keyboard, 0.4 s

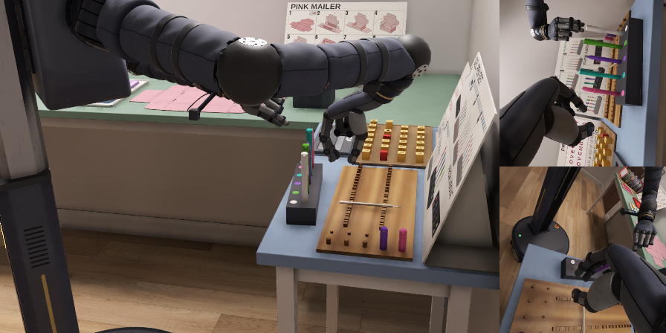R 153 445 1071, -3 100 -1, -82 -2 57, 20, tips 15 30 124, 24 64 125, 6 64 125, -10 40 66, -21 39 60. L 52 486 1391, 76 64 5, -36 37 86, 9, tips 15 -30 124, 16 -64 125, 6 -44 74, -10 -41 66, -22 -39 59. Base. Camera 615, -2 39 92, 100 5 0

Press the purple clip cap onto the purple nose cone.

R> d43 f56 s45 e1 l1 x1
